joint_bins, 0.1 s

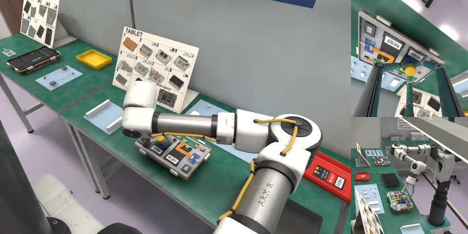R joints 99 5 -95 122 70 -90 27, 472 174 872, 34 7 -94, -1 100 7, 7, tips 0 -8 197, 8 7 197, -10 6 198. Torso joints 256. Camera 40 -209 1529, 59 44 -68, 60 -80 0

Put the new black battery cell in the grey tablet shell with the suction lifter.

130 129 130 129 131 127 128 96 128 128 128 128 128 128 128 128 128 128
